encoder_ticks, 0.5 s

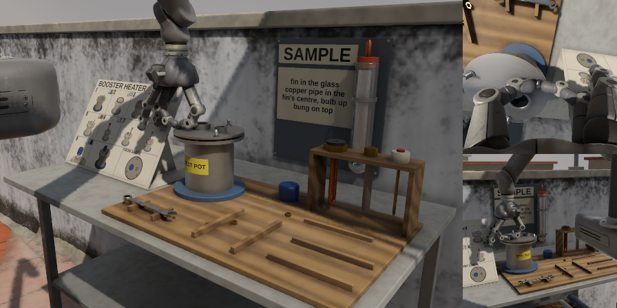R joints -17 47 15 91 -29 52 -77, 593 285 178, 0 0 -100, -21 98 0, 7, tips 0 -19 158, 30 101 174, 0 12 160, -30 100 173. Torso joints 906. Base. Camera -30 -565 385, 67 70 -26, 72 -69 0
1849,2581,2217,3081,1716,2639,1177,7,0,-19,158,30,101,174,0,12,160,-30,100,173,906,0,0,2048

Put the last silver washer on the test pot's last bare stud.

1849,2580,2218,3082,1717,2638,1178,11,0,-21,158,30,100,174,0,14,160,-30,100,174,906,0,0,2048
